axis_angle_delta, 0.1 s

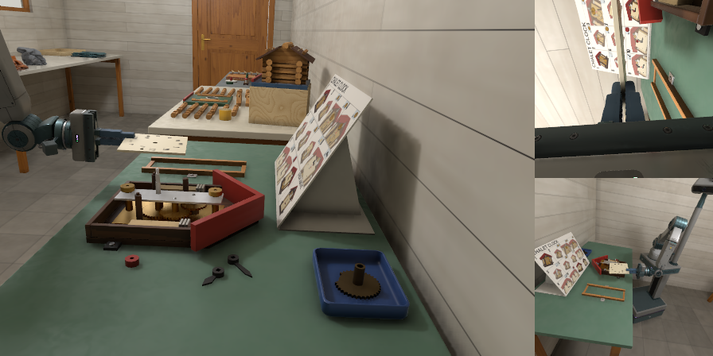R 517 269 936, 96 -29 -5, -5 2 -100, 4. Base. Camera 414 -680 1186, 41 84 -35, 91 -42 5

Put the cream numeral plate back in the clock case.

position: -0.7 -6.6 1.0; rotation: -0.07 -0.28 -0.96 5.3; gripper: 0.0
base: 0.0 0.0 0.0
